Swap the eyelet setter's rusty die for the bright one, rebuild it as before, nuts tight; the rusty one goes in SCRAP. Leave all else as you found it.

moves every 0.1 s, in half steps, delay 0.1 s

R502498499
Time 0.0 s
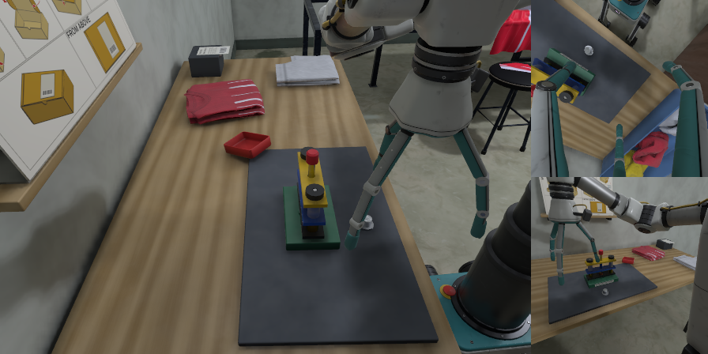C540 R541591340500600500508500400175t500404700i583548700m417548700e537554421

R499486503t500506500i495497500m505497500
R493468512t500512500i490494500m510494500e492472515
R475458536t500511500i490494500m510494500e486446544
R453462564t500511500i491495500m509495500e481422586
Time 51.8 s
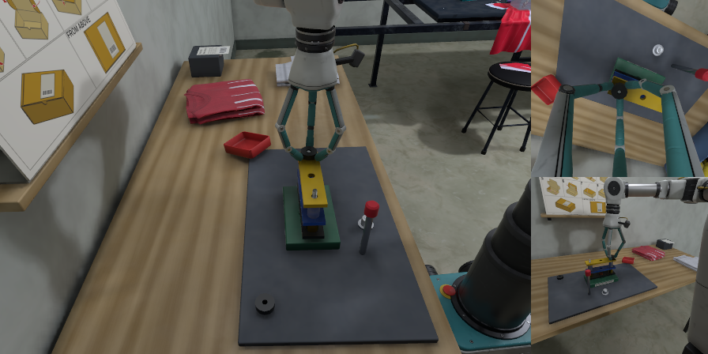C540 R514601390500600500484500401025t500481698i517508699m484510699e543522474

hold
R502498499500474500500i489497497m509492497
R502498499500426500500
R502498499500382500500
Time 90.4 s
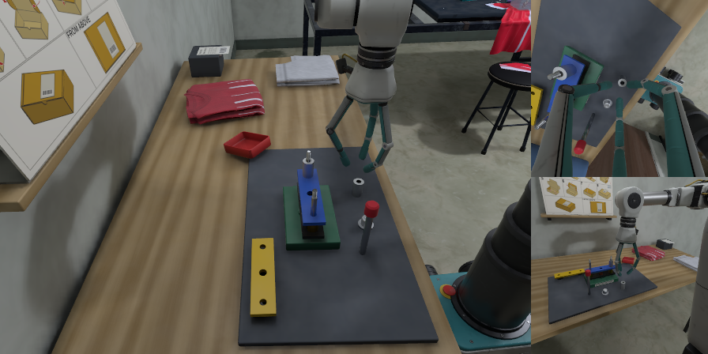C540 R539608393500600500600500499033t500477699i520511699m480512700e547527481

R412422486
R395452483
R392478482
R405490485
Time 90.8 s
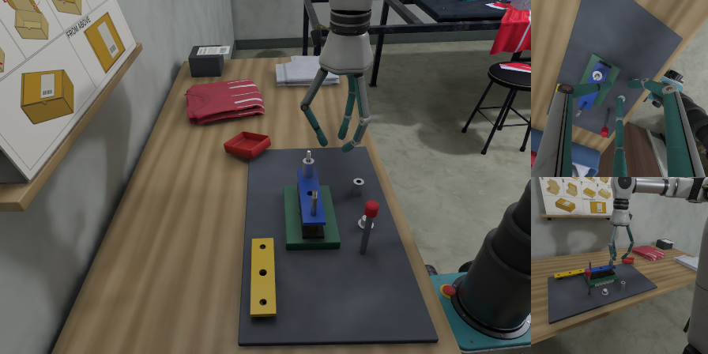C540 R525596392500600500600500499034t500477699i521511699m480512700e546521479

R435502489
R463508493
hold
hold
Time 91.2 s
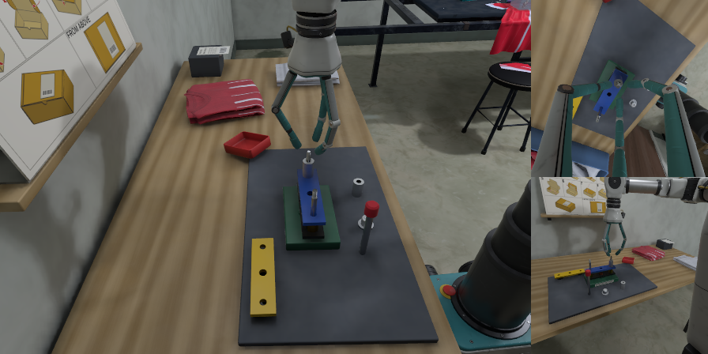C540 R515596390501600500600499499034t500477699i521511699m480512700e543522474

R502500499
hold
hold
R504516498
R504534498
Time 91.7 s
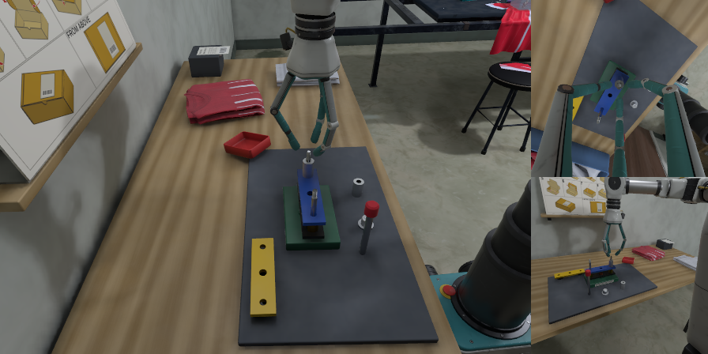C540 R514597390500600500600500499034t500477699i521511699m480512700e543522474

R504556498e499526503
R504570498e499530503
R503566496
R504554498t500503500i498499500m503498500
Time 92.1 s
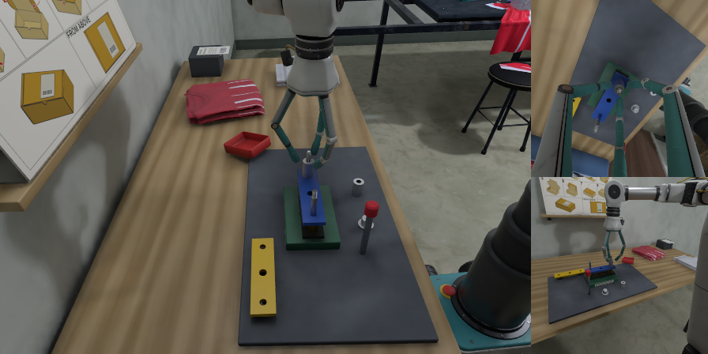C540 R515606390500600500600500499034t500477699i521511699m480512700e543525474

R501534497t500508500i493496500m507496500
Rt500501500i498499500m502499500
R502506499t500506499i492496498m508495498
R502502499t500504500i497499500m504498500
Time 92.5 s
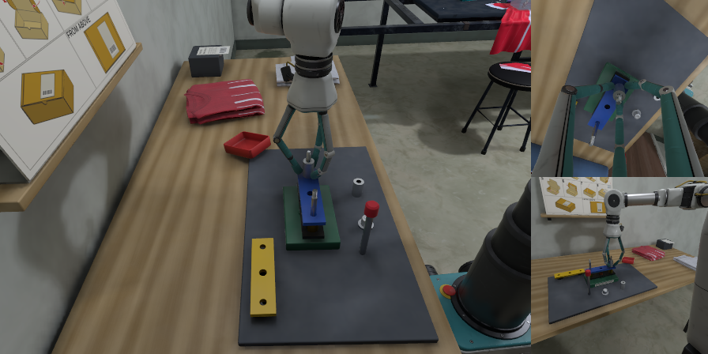C540 R514611390500600500600500499024t500481699i516509699m485509700e542528474

Ri497498500m503498500
Rt500501499i499499500m502499499
Rt500505498i493496498m508495497
Rt500507497i491495496m510494496
hold
Ri492496497
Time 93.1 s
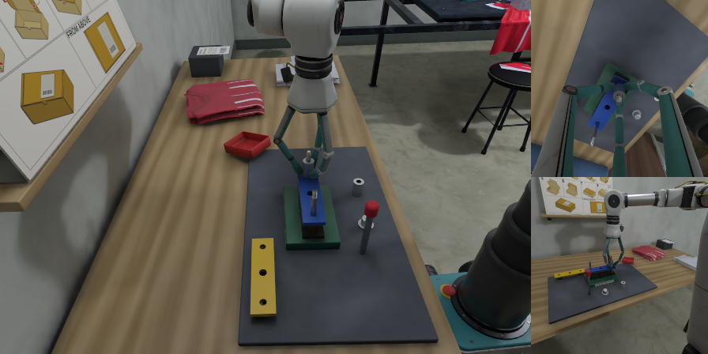C540 R514612390500600500600500499017t500484699i513507699m487507699e543528474

R504486498t500505499i494497498m508496497
R504462498t500504499i496498499m507497498
R504428498
R502394499
R504370498i495498498
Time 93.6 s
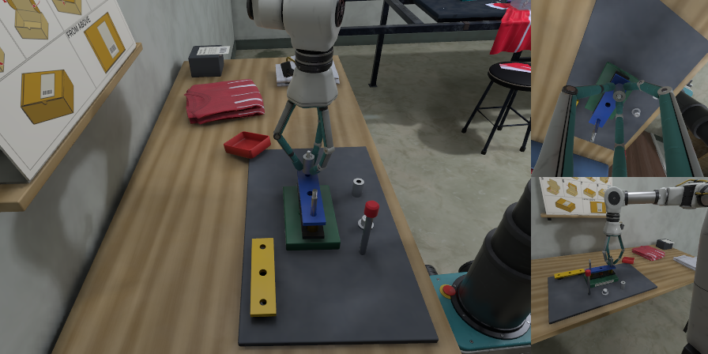C540 R514608390500600500600500499017t500484699i513507699m487507699e543527474

R504358500
R522376518e518444520
R553416550e537458555
R581456579e556484591
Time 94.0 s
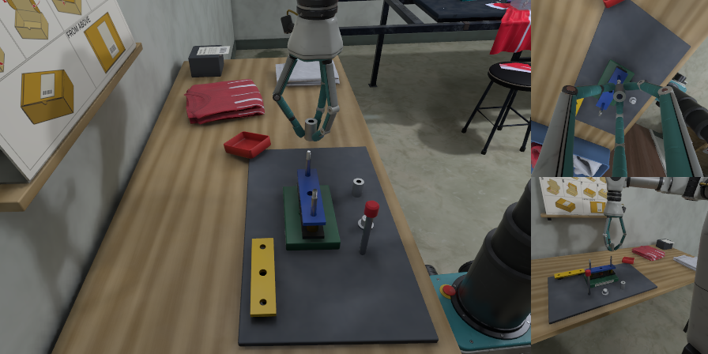C540 R515587391500600499600500499017t500484699i513508699m488508699e544517475

R598484600e568502605
R601508601e575516606
R596536596i492496498m508495497e577530601
R585566581t500505498i491496497m509494496e573538589
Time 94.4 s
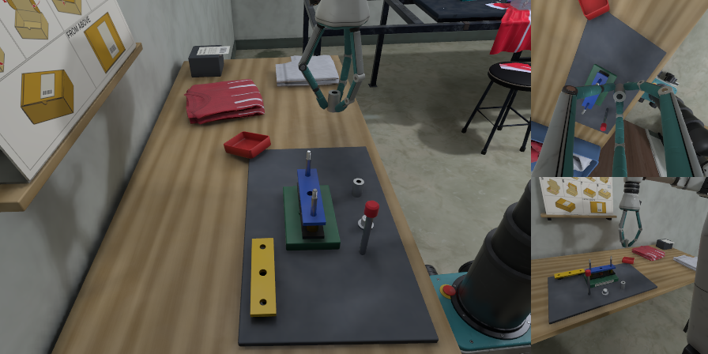C540 R528583405499600499600501499017t500484699i513508699m488508699e554516490

R568598565
R548618546m509495497
R533634527
R519640513
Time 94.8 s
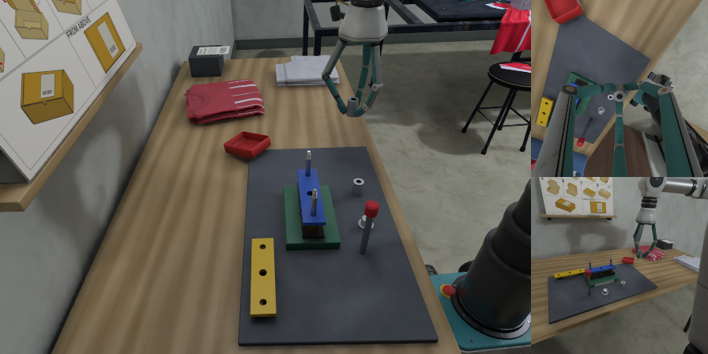C540 R540596417500600499600500499017t500484698i513507699m488507699e564522502

R512642506t500506499e504560505
R507630501e500550500
R504610500
R502580499i491495497m510495496
